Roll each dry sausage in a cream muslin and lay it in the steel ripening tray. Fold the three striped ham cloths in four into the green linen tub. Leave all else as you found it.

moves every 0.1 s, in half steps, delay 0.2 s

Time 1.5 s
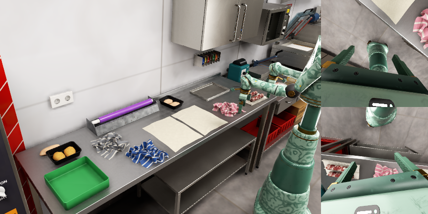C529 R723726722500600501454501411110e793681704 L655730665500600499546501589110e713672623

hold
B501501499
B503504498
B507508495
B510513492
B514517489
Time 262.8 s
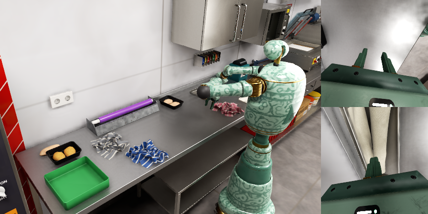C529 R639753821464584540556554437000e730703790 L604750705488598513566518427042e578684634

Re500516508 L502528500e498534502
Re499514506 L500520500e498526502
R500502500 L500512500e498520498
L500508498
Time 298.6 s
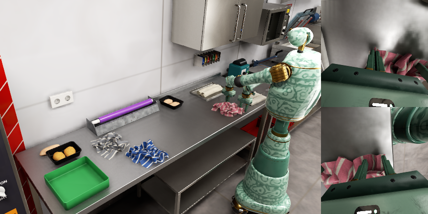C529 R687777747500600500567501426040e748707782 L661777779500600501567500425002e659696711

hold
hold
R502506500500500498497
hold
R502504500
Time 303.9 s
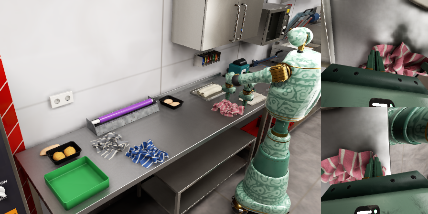C529 R688769747500600500570500428003e748703786 L659768778500600500570500429002e652692708

R505450507504476503500 L481450482504476503500
R507450508505476503500 L482450480504476503500
R507450508506476501500 L478450477504474501500
R507450508504474501500 L479448475504474501500
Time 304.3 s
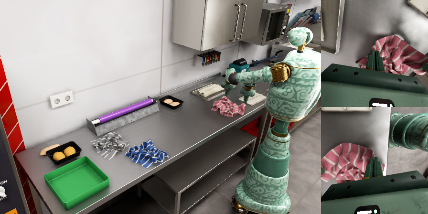C529 R689759749498600502579503439003e747697791 L656758775498600503580503439002e644687703

R504448509504472503500 L477448475504474503500
R506448509505472503500 L479448475504474503500
R504448509508474502500 L479448475506472501500
R504448511510474502500 L479448475510472502500
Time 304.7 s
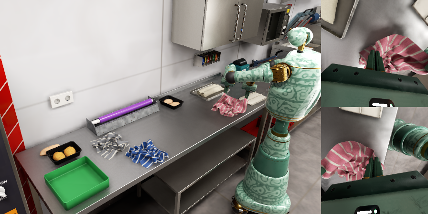C529 R690748750496600505589506455003e747691795 L651747770496600506589506455002e637681697

R499450512514474503500 L479450475512472502500
R497450516516472503500e492468509 L479450475513474505500
R494450517516472503500 L479450473513474505500
R492450519515474505500 L479450473515474505500
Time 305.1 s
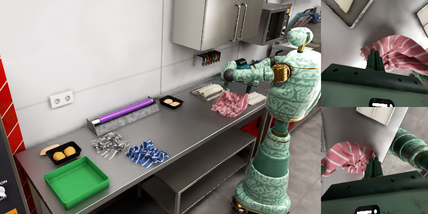C529 R691737753492599511596511473003e746683798 L646737765492599511596511474002e631675689

R492452521515474505500 L479452473516474503500
R489454522516474503500 L481454474514474503500
R487452524516472503500 L481454476514472503500
R486452526515472505500 L483452476513472505500
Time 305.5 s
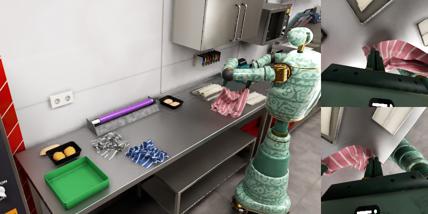C529 R689728756487597519598515491003e745676800 L642728760487597519598515492002e626670680

R486454526515474505500 L485454476515474505500
R487454524515474505500e505484505 L486454479515474505500
R485454523516474503500e505486505 L487454483516474503500
R486454526518476504500 L489454485516476503500
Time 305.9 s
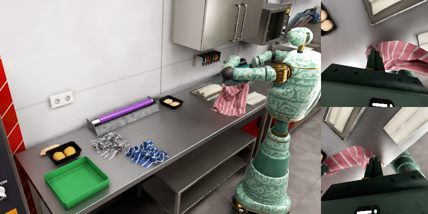C529 R686717762478594527597518515003e745670801 L638717754478594527597518515002e623665672

R486454526520480504500 L492456488518478504500
R486454526522482505500 L494454491520482504500
R486456526523482505500 L494456491522484505500
R488458526523484505500 L493456492522484505500
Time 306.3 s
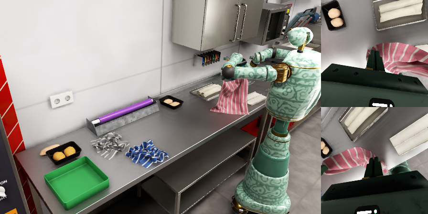C529 R683708767471590534593517534003e746666803 L635707751471589534592517534002e622661666

R486458528523484505500 L493458492522484505500
R486458528522484505500 L495458493522484505500
R486458528522486505500e504494503 L495460493522484503500
R486460526522486505500 L497460495520486502500
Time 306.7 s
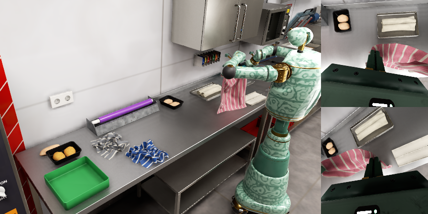C529 R680699773464582544587513547003e747661803 L634698750464582544587514547002e622658661

R486464526520486504500 L497462495518486504500
R486464526518488504500 L497464495518488504500
R487466524518488504500 L498466498518488504500
R487468522518488504500 L498468498518488504500
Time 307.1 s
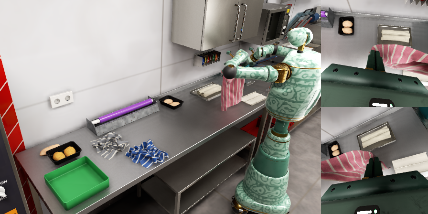C529 R677691778457574551581508558003e748660804 L633690749457574551581508557002e621657657

R488470520516488503500 L498470498516488503500
R490474518514490503500 L500474498514490503500
R494484511 L500484498
R497494504
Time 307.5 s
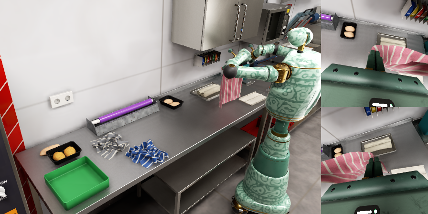C529 R675684783451567556576502565003e749660805 L633683748451566556576502565002e621655656

R500498500
L500500500
hold
hold
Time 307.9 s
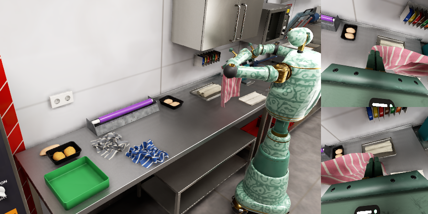C529 R674682785449564557575501567003e750660805 L633681748449564557575500567002e621655656

hold
hold
hold
hold
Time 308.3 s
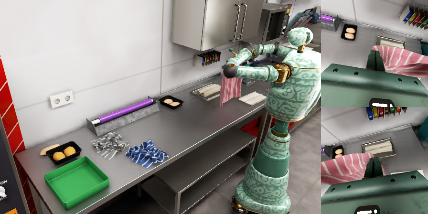C529 R674682785449564557575501566003e750660805 L633681748449564557575500566002e621655656

hold
hold
hold
hold
